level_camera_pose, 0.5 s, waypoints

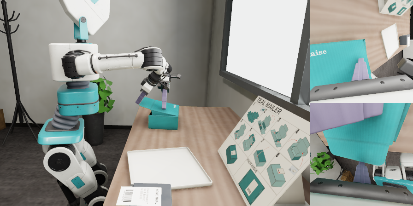R -96 335 1291, -48 78 41, -33 28 -90, 0. L 56 354 1241, -6 82 -57, -8 -58 -81, 0. Base. Camera 1249, 0 26 97, 100 -1 0
R476584573452578541467528410000 L514588560494582443492442419000 B500500500

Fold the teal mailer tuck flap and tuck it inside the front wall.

R474584579449577538474528408000 L513588569498582442497442418000 B495500455
